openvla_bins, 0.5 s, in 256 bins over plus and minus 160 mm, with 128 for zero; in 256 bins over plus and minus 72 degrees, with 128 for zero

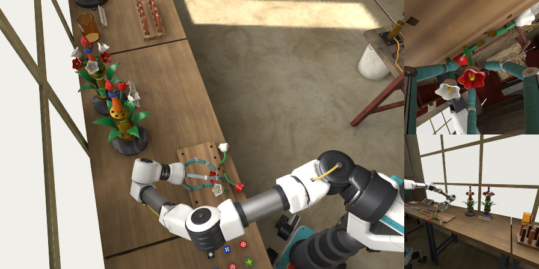R 49 168 1274, 87 15 47, 35 -85 -39, 54, tips 0 -33 199, 29 17 199, -29 17 200. Base. Camera 1289, 1 -49 -87

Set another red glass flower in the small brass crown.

128 128 128 128 128 128 63 128 132 128 125 126 128 134 125 128 128 128 128
